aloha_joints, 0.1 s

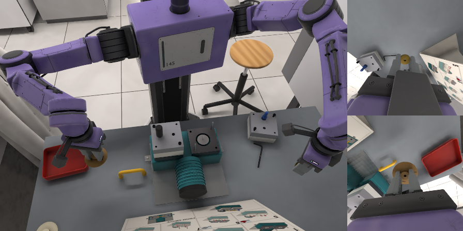R joints 126 88 69 121 -36 -127 -75, 395 -377 166, 0 1 -100, -44 -90 -1, 22. L joints 125 18 44 65 -17 -95 94, 613 176 180, -1 0 -100, 59 -80 0, 25. Torso joints 652. Base. Camera 770 -243 807, -56 17 -81, 30 95 -1
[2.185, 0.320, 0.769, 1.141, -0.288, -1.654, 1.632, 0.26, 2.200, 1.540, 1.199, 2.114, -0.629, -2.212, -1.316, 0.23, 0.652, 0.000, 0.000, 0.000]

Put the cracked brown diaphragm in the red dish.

[2.186, 0.320, 0.769, 1.143, -0.289, -1.653, 1.633, 0.00, 2.187, 1.767, 1.171, 2.143, -0.732, -2.269, -1.466, 0.00, 0.652, 0.000, 0.000, 0.000]
